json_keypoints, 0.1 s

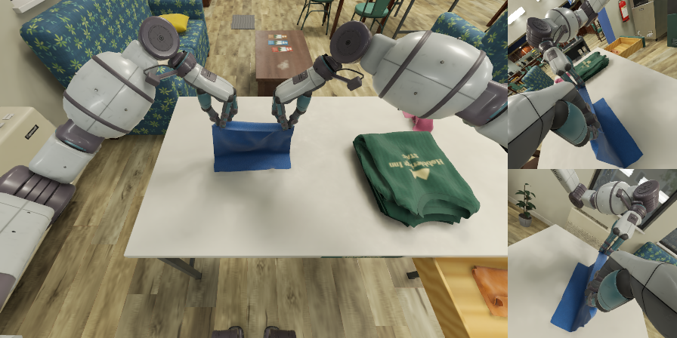R 670 -103 991, -1 2 -100, 4 100 2, 0, tips 20 48 154, 31 62 155, 6 61 155. L 672 98 997, -1 -3 -100, 4 100 -3, 0, tips 19 -46 153, 30 -59 154, 6 -61 154. Base. Head 0 55. Camera 191 0 1425, 57 0 -82, 0 -100 0
{"right": {"points": [671.6, -105.5, 1111.4, 669.8, -113.3, 991.3, 670.6, -93.3, 991.6], "thumb": [20.5, 48.3, 154.0], "index": [31.0, 62.2, 154.7], "middle": [6.3, 61.3, 154.9]}, "left": {"points": [673.3, 101.2, 1116.6, 672.5, 107.9, 996.4, 671.8, 87.9, 996.9], "thumb": [19.2, -45.9, 153.0], "index": [30.1, -59.2, 153.8], "middle": [6.3, -61.1, 154.4]}, "base": [0.0, 0.0, 0.000], "head": [-0.001, 0.961]}

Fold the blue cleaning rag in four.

{"right": {"points": [693.0, -105.4, 1096.4, 691.9, -113.3, 976.3, 692.7, -93.3, 976.6], "thumb": [23.2, 68.7, 146.8], "index": [29.2, 49.5, 149.4], "middle": [6.6, 55.2, 151.0]}, "left": {"points": [695.7, 101.1, 1101.6, 695.6, 108.2, 981.4, 694.9, 87.6, 981.9], "thumb": [23.3, -63.1, 147.3], "index": [29.0, -49.3, 150.0], "middle": [6.7, -56.6, 152.3]}, "base": [-0.1, -0.2, 0.000], "head": [-0.001, 0.959]}
